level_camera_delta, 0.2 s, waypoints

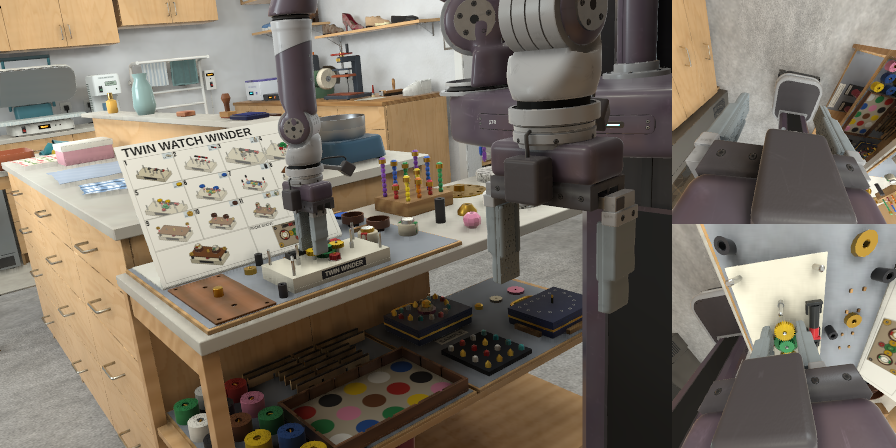R -78 334 1092, 0 100 0, -62 -1 79, 34. L 170 205 498, 0 100 0, -60 0 80, 94. Base. Camera 401, -3 26 96, 99 10 0

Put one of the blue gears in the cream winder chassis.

R503482507500502500500 L500500500500500500500 B500500500
